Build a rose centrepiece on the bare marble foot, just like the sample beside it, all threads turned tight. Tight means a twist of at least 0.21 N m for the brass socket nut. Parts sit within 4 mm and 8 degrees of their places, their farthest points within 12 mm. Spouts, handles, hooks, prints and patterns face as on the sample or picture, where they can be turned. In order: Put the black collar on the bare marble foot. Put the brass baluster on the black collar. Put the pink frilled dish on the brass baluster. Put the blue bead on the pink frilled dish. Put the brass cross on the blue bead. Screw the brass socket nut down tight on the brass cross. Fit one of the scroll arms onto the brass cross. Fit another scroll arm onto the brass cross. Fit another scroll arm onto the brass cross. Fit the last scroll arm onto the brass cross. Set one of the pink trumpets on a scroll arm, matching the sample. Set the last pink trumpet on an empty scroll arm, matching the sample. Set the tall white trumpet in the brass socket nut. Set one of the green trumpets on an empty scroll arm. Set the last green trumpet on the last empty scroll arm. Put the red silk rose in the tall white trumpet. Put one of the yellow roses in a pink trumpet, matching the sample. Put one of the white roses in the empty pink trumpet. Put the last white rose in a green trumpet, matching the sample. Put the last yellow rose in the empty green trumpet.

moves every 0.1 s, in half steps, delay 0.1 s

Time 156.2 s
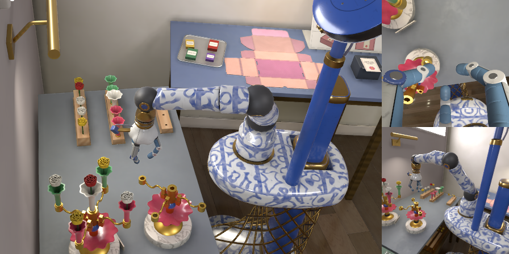C542 R488803548496600504543498590039t500473647i524514646m476514647e570730543

B509441500
B509445500
B508453500
B507463500
B504475500
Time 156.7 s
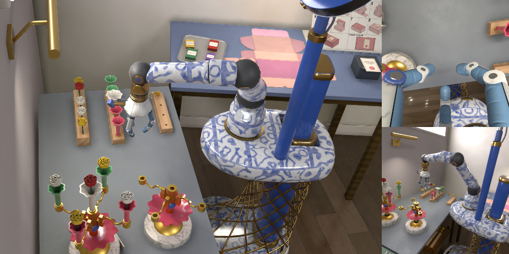C542 R481803579497600504543498590039t500473647i524514646m476514647e564730571

B502489500
hold
hold
hold
hold
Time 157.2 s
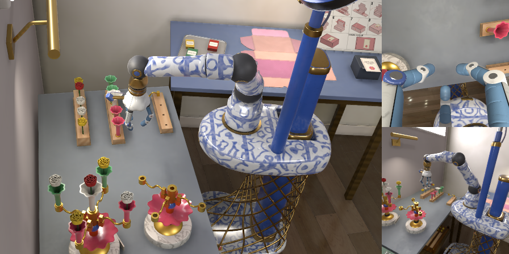C542 R481803581497600504543498590039t500473647i524514646m476514647e563730573

hold
hold
R501490507
R500482518
R499486535500502500500
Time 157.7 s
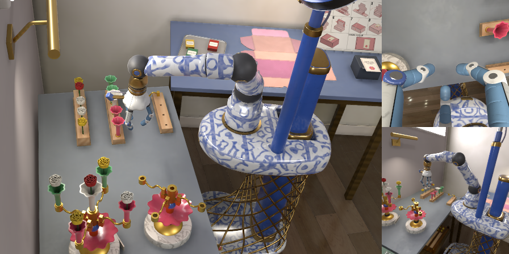C542 R481802582497600504543498590039t500473647i524514646m476514647e564729574

R499498554
R498512575500506500500
R500524589499508498500
R499532598499510498500
R499536598500512500500
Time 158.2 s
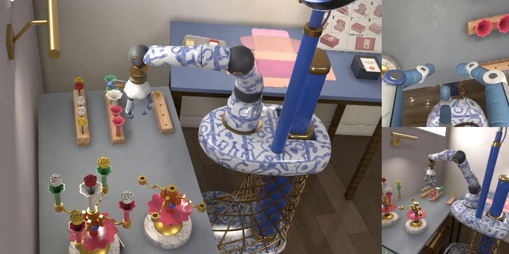C542 R480804601497600503548499588039t500473647i524514646m476514647e559726580

R499540598500512500500e462504520
R499540598500510500500e456506522
R499540598500510500500e452508527
R499540598500510500500e449510530
R501542599500512500500e443512535
